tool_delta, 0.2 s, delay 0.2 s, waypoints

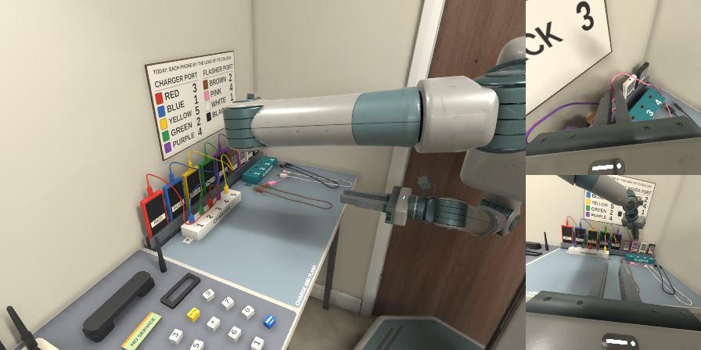R 238 456 735, -86 10 50, 50 -1 87, 26. L -92 422 1102, -30 66 69, 92 -1 40, 8. Base. Camera 569, -1 46 89, 100 1 0

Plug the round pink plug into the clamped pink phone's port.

R500500501500500501500 L490500508500498500492 B500499499
